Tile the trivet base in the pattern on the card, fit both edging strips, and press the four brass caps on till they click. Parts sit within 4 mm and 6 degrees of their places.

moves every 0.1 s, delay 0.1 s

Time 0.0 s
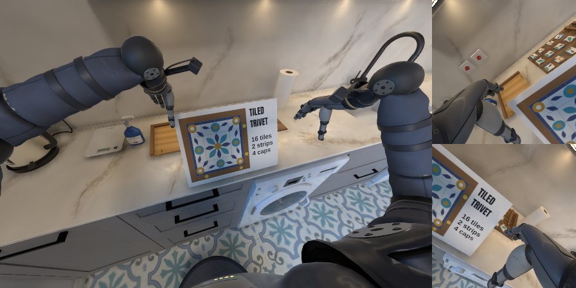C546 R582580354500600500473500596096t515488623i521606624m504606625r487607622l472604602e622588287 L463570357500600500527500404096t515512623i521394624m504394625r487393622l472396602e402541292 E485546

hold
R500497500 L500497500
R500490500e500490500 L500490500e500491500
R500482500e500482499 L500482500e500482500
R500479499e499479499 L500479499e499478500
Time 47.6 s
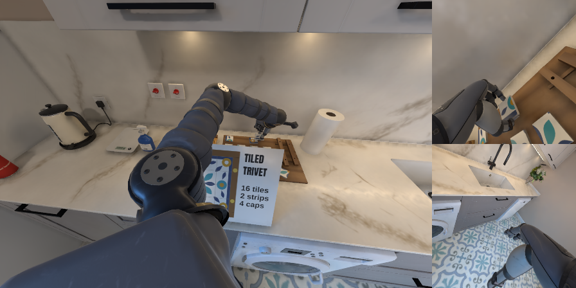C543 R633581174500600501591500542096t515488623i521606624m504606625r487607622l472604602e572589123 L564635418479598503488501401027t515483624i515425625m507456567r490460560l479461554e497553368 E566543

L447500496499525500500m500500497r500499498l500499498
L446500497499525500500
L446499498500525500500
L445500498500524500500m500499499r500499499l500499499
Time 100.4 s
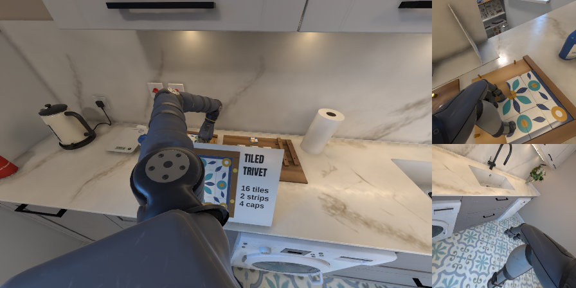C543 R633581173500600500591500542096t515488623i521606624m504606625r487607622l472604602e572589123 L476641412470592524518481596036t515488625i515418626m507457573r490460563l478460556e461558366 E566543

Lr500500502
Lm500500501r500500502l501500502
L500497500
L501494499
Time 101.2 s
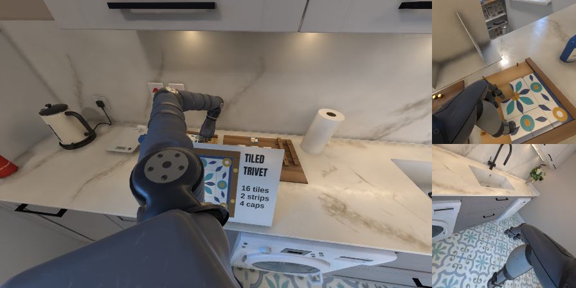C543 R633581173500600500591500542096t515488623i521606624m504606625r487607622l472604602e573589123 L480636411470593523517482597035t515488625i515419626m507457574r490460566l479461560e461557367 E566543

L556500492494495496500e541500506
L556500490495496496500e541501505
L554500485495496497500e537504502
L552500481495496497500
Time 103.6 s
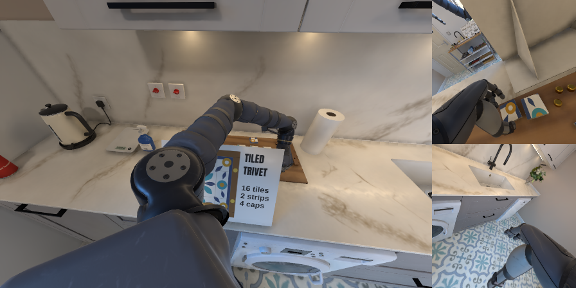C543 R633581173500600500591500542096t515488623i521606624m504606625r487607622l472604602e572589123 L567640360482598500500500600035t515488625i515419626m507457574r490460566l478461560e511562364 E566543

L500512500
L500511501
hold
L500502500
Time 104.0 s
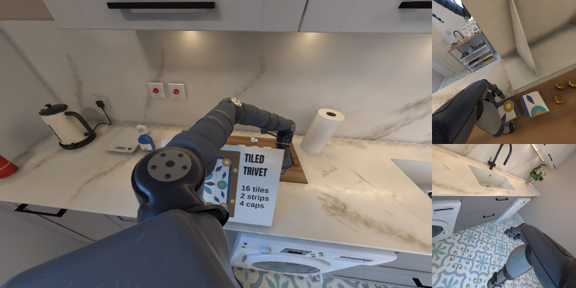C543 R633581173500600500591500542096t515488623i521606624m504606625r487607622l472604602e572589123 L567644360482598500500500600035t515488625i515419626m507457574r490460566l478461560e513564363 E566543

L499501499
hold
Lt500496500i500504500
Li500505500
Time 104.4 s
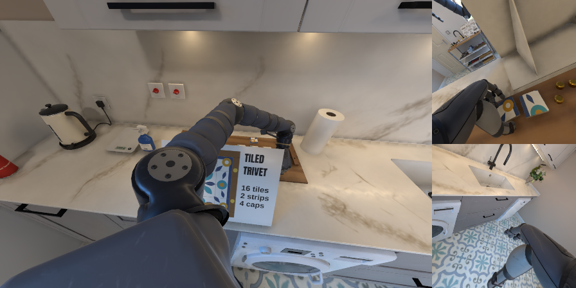C543 R633581174500600500591500542096t515488623i521606624m504606625r487607622l472604602e572589123 L567645360482598500500500600036t515489625i515419626m507457574r490460566l478461560e513565364 E566543

L500500500i500505500
Lt500495500i500505500
Li500506500
Lt500496500i500501500
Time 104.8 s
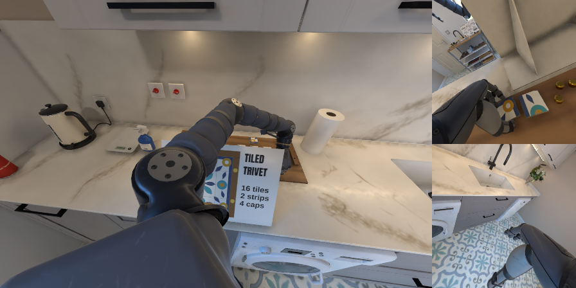C543 R633581173500600500591500542096t515488623i521606624m504606625r487607622l472604602e572589123 L567644360482598500500500600030t515486625i515424626m507457574r490460566l478461560e513565363 E566543

Lt500495499i501505499m500500499
Lt500489498i501510498m500500497r500500497l501499498
L500498500t500485498i501515497
L500486500i501514497m500500497r500500497l501500497
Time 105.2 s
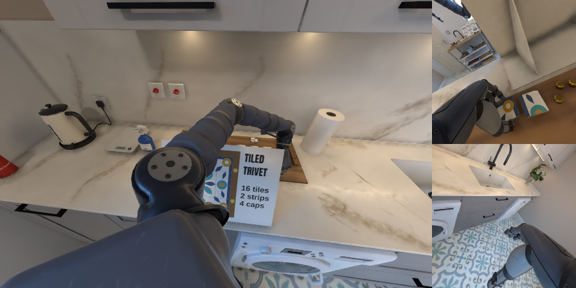C543 R633581173500600500591500542096t515488623i521606624m504606625r487607622l472604602e572589123 L567645360482598500500500600028t515484624i515426625m507457572r490460564l479461559e513565363 E566543

L498473502500498499500t501485498i502516497m500500497r500500497l501500497
L489474508500488499500m500500497e475485511
L480483515500478500500m500500497r500500497l500500498e461486512
L474492519500472500500m500500497r500500497l500500498
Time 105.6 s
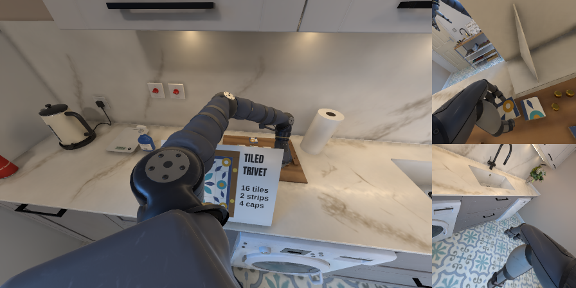C543 R633581174500600501591500542096t515488623i521606624m504606625r487607622l472604602e572589123 L564636362483598498489500599027t515484624i515426625m507457569r490460561l479460555e506560366 E566543

L473497520499471500500
L474500520499471500500m500500497r500499497l500499498
L475500519500471500500
L474500519500471500500
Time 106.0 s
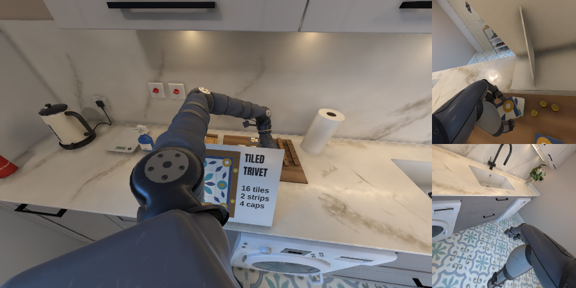C543 R633581173500600500591500542096t515488623i521606624m504606625r487607622l472604602e573589123 L553635370485598491449500586027t515484624i515427625m507457565r490460558l479460553e487558369 E566543

L473500519500471500500m500499498r500499499l500499499
L473500519500471500500
L474500519500471500500
L474500519500471500500m500499499r499499499l500499499
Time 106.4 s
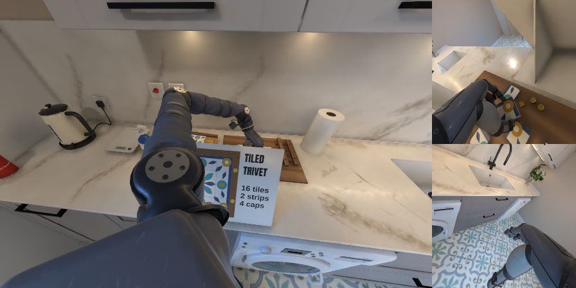C543 R633581173500600500591500542096t515488623i521606624m504606625r487607622l472604602e573589123 L542635378490598485417500556028t515484624i515427625m507456563r490459557l478459552e467557368 E566543

L474499519500471500500
L474499519500471500500
L474500519500471500500
L473500518500471500500e467499483
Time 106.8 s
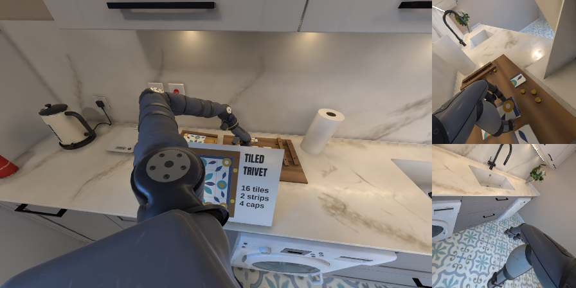C543 R633581173500600500591500542096t515488623i521606624m504606625r487607622l472604602e572589123 L533634385496598482402500522028t515484624i515427625m507455562r490458556l478458551e451556363 E566543

L473500518501471500500e468499483
L474500518501471500500e472497483
L474499518500471500500e476494485
L473500518500471500500e479493485
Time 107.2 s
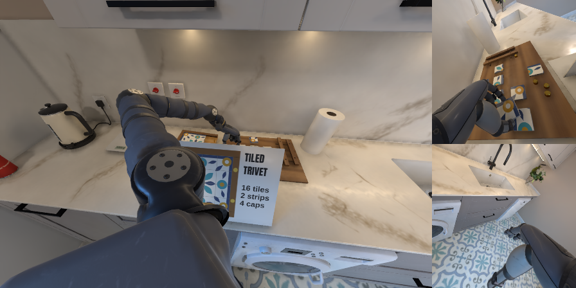C543 R633580173500600500591500542096t515488623i521606624m504606625r487607622l472604602e573588123 L522634392504598483402500479028t515484624i515427625m507455562r489458556l478458551e437554356 E566543

L474500518500471500500e483491487
L474500519500471500500
L474500519500471500500
L475500517500471500500t502484498i501515497r500499500
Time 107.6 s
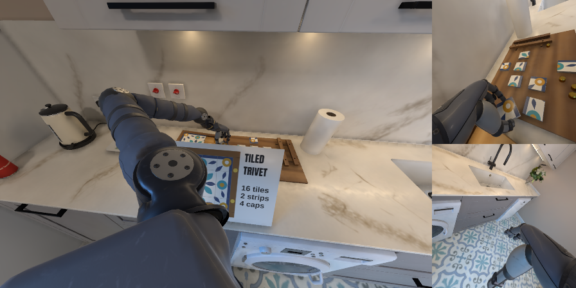C543 R633581173500600500591500542096t515488623i521606624m504606625r487607622l472604602e573589123 L509635401511598486423500436028t515484624i515427625m507455562r489458556l478458551e430551350 E566543

L475500517500472500500e496488495
L474501518500472500500e491499492
L471501521500471500500
L471503521500474500500
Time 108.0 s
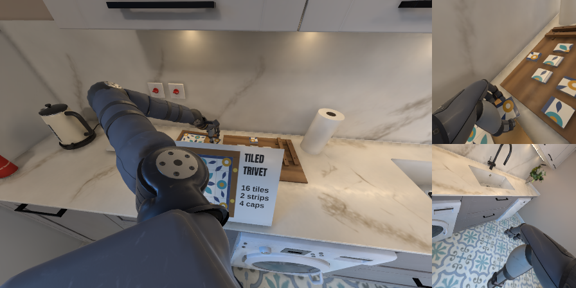C543 R633581173500600500591500542096t515488623i521606624m504606625r487607622l472604602e572589123 L498635409516598492456500410028t516484625i514426625m507455562r490457556l478458551e427546347 E566543

L473505519500478501500
L483504512500487501500
hold
L500500501
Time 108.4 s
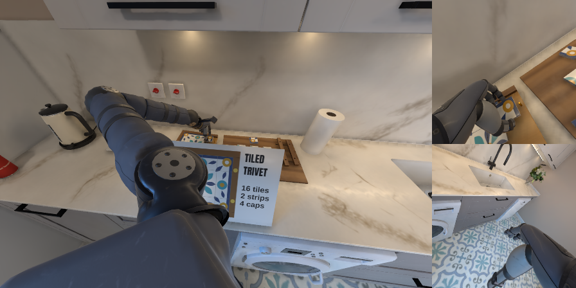C543 R633581173500600500591500542096t515488623i521606624m504606625r487607622l472604602e573589123 L489637415517598496480499402028t516484625i514426625m507455562r490457556l478458551e425548345 E566543

hold
hold
L501506500500501500500
L501512500500502500500
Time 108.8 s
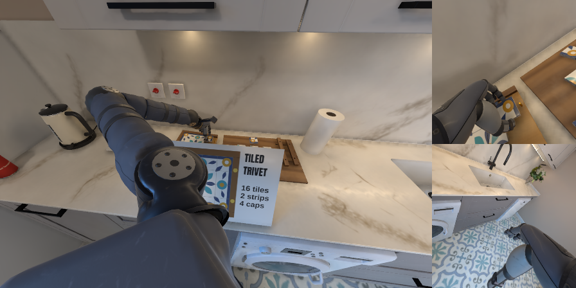C543 R633581173500600500591500542096t515488623i521606624m504606625r487607622l472604602e572589123 L489637416517598496480500402028t516484625i514426625m507455562r490457556l478458551e425548346 E566543

L501514500t500485497
L501511501
L498507501
L496502500
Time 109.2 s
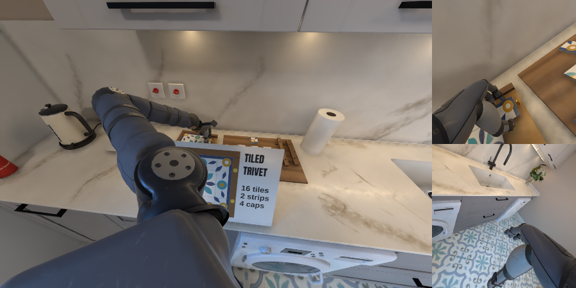C543 R633581173500600500591500542096t515488623i521606624m504606625r487607622l472604602e572589123 L489642416517598496478499402028t516484624i514427625m507455562r490457556l478458551e427550348 E566543

hold
L499500500
hold
L500500500
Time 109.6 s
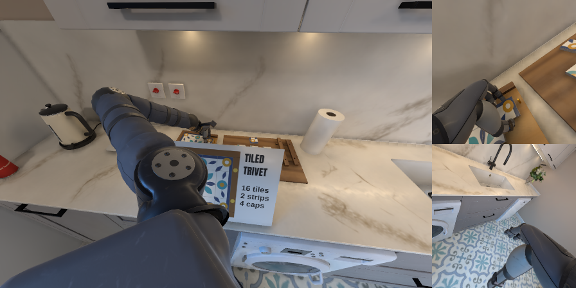C543 R633581173500600500591500542096t515488623i521606624m504606625r487607622l472604602e573589123 L488642416517598496478500402028t516484624i514427625m507455562r490457556l478458551e427550348 E566543

Lt500488498i502512498
L500499499502500499500t500495500i501505500
L500498499504500499500t500501500i500499500
L500497498506501499500t500502500i499498500
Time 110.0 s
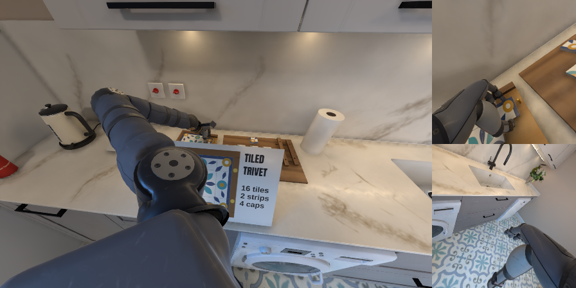C543 R633581173500600500591500542096t515488623i521606624m504606625r487607622l472604602e572589123 L488642416517598498478501402029t515485624i515426626m507455562r490457556l478458551e427550347 E566543

L499497498508500498500t500503500i499497500
L499496497512500497500t500504500i500496500
L500495497514500497500t500502500i501495500m500501505r500500503l500500502
L502496504510500497500m500501506r500501504l501502505
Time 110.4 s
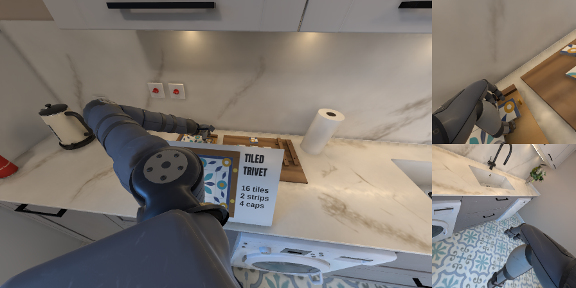C543 R633581173500600500591500542096t515488623i521606624m504606625r487607622l472604602e572589123 L488641416520597512478516404035t515488624i514422626m507455562r490457556l478458551e422556342 E566543

L504499512t500499500m500500506r500502507l501503506
L504501515m500500506l500501503
L504501513m500500505r500500503l500500502
L501500507m499501504r500500502l500500502
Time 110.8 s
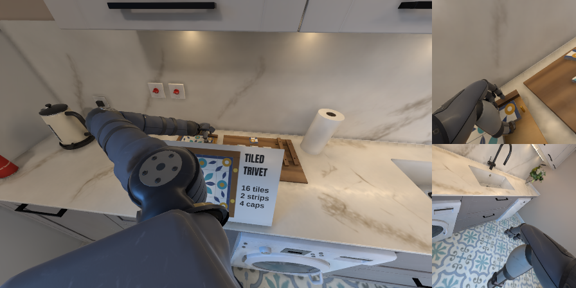C543 R633581173500600500591500542096t515488623i521606624m504606625r487607622l472604602e573589123 L490640420522596517478522405036t515488624i515419626m507456570r490459563l478460557e421561341 E566543

L500499502r500500502
Lm500500501
Lm500500501l501500501
Lr500501501
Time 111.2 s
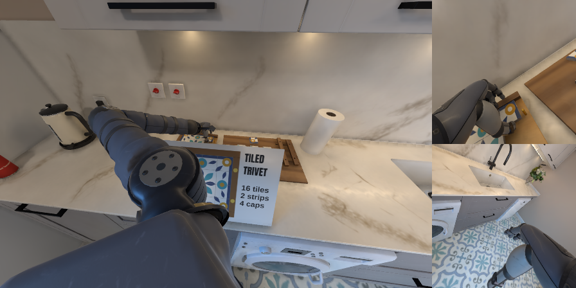C543 R633581174500600501591500542096t515488623i521606624m504606625r487607622l472604602e573589123 L490640422522596517479522405036t515489624i515419626m506457574r490459565l478460558e422561342 E566543

L500498500
L500495499l500501501
L506489497500500502500t499498500
L516484495499499503500t500499500
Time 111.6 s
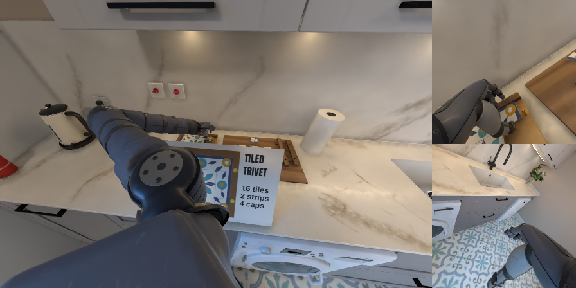C543 R633581173500600500591500542096t515488623i521606624m504606625r487607622l472604602e573589123 L490639421522596517479522405035t515488624i515419626m506457574r490460566l478461560e422560342 E566543

L533488490498498506500
L547495486497497509500
L554499485497497510500
L555500485497497510500
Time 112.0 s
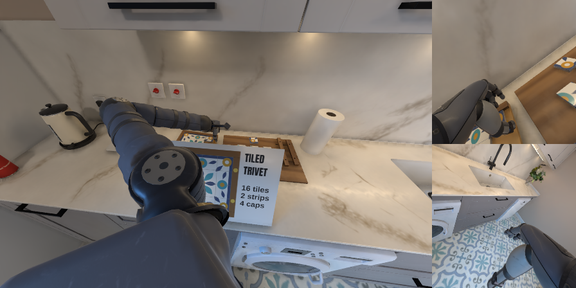C543 R633581174500600500591500542096t515488623i521606624m504606625r487607622l472604602e573589123 L505634417512598515480517404034t515487624i515419626m506457574r490460566l478461560e428557348 E566543

L554500484497497510500
L554500484496497510500
L554500484496497510500
L554500484496497510500
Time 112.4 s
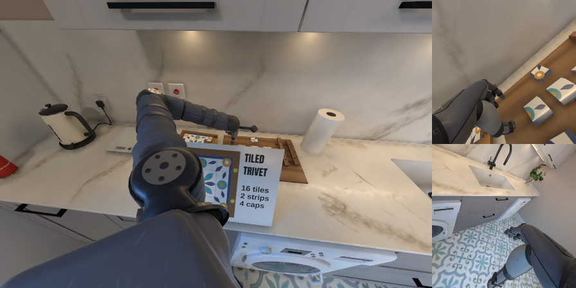C543 R633581173500600500591500542096t515488623i521606624m504606625r487607622l472604602e573589123 L527635410497599510482509402034t515487624i515419626m506457574r490460566l478461560e449556362 E566543

L554503485497497510500e568496516
L552506485497497510500e570496510
L544510487497498508500e560499504
L534513490498498505500e548501500
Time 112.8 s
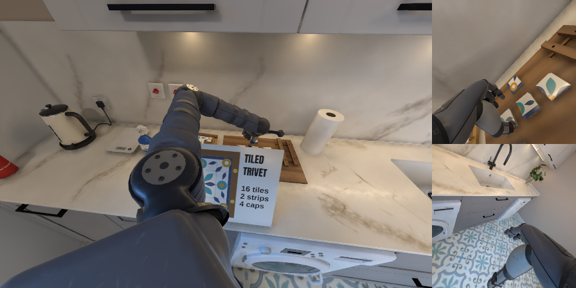C543 R633581173500600500591500542096t515488623i521606624m504606625r487607622l472604602e572589123 L549637404482598504486502401034t515487624i515419626m506457574r490460566l478461560e477556369 E566543

L519509494e526502498
L507502498
hold
hold
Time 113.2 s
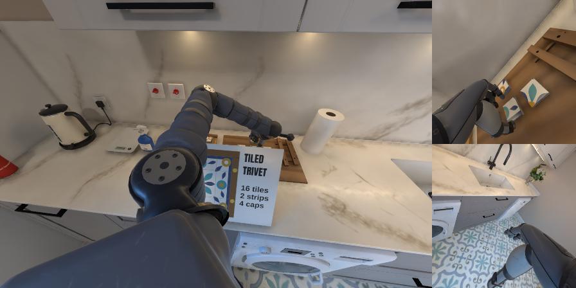C543 R633581173500600500591500542096t515488623i521606624m504606625r487607622l472604602e572589123 L556640402479598503487500401034t515487624i515419626m506457574r490460566l478461560e490556369 E566543

L499505500500500500500
L500511500
L500513500500499500500
L500510500
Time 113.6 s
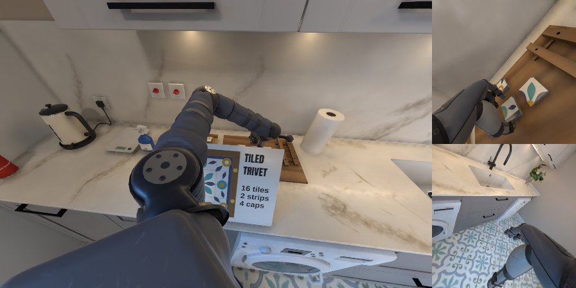C543 R633581173500600500591500542096t515488623i521606624m504606625r487607622l472604602e572589123 L556643402479598503488500401034t515487624i515419626m506457574r490460566l478461560e491557369 E566543

L500506500
hold
hold
hold
